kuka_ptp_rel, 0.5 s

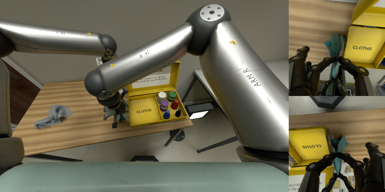R joints 112 -11 -103 107 -71 1 109, 391 135 163, 23 7 -97, -18 98 3, 0, tips 0 -10 144, 23 80 144, 0 6 145, -23 80 144. L joints 114 28 -119 102 -72 25 -99, 501 151 167, -15 0 -99, 17 -98 -3, 0, tips 0 12 144, 23 -78 145, 0 -7 145, -23 -78 145. Torso joints 778. Base. Head 0 52. Camera 134 -6 647, 61 0 -79, 0 -100 0

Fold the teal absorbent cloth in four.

R: PTP_REL {A1 -0.16, A2 0.81, A3 -0.18, A4 0.38, A5 0.27, A6 -0.18, A7 -0.41}
L: PTP_REL {A1 -0.23, A2 -0.89, A3 -0.03, A4 -0.94, A5 -0.07, A6 0.30, A7 -0.07}
L: GRIP(0.0)
SET_base({forward -0.9, left 2.0, turn_left 0.05})
